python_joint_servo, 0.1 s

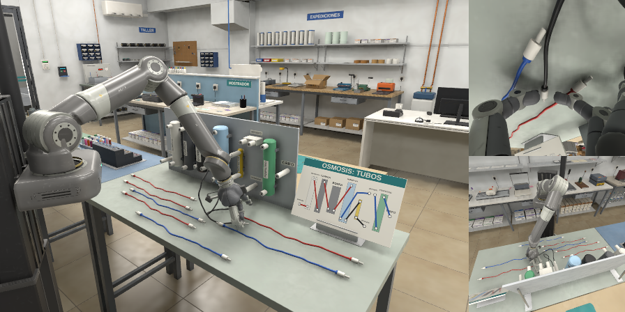R joints -36 64 -34 104 -83 -21 58, 655 48 14, 32 -9 -94, 45 89 7, 23, tips 0 -24 158, 30 127 155, 0 22 160, -30 119 162. Torso joints 928. Base. Camera 232 -1011 670, 33 89 -31, 94 -35 -1
arm.servo_j([-0.631, 1.122, -0.594, 1.814, -1.456, -0.368, 1.017])
arm.gripper.move(0.023)
arm.move_thumb(0.000, -0.024, 0.158)
arm.move_index(0.030, 0.127, 0.155)
arm.move_middle(0.000, 0.022, 0.160)
arm.move_ring(-0.030, 0.119, 0.162)
torso.move(0.928)
base.move(0.000, 0.000, 0.000)

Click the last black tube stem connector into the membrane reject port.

arm.servo_j([-0.666, 1.171, -0.616, 1.785, -1.541, -0.359, 1.123])
arm.move_thumb(0.000, -0.025, 0.158)
arm.move_index(0.030, 0.111, 0.167)
arm.move_ring(-0.030, 0.124, 0.157)
